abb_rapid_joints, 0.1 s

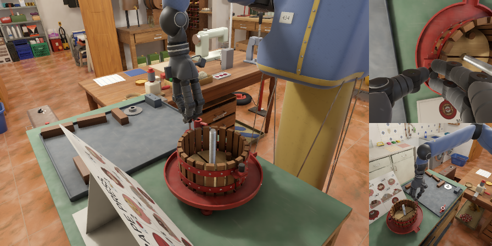R joints 108 23 -107 105 -66 15 89, 729 36 182, 0 17 -98, 9 98 17, 0, tips 0 -13 176, 15 10 177, -15 8 177. Torso joints 726. Base. Camera 1109 562 520, -50 -72 -49, -81 59 -4
MoveAbsJ [108.3,22.7,-107.4,105.1,-65.8,14.8,89.0], vmax, fine, tool0;
g_MoveTo 0.0;
Set_thumb [0.0,-12.9,176.1];
Set_index [15.2,10.1,177.5];
Set_middle [-15.2,8.3,177.0];
Set_torso [726.2];
Set_base [0.0,0.0,0.0];

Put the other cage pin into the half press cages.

MoveAbsJ [107.9,22.6,-107.5,105.1,-65.6,14.4,89.0], vmax, fine, tool0;
Set_thumb [0.0,-8.0,173.7];
Set_index [15.2,7.5,176.1];
Set_middle [-15.2,4.4,175.3];
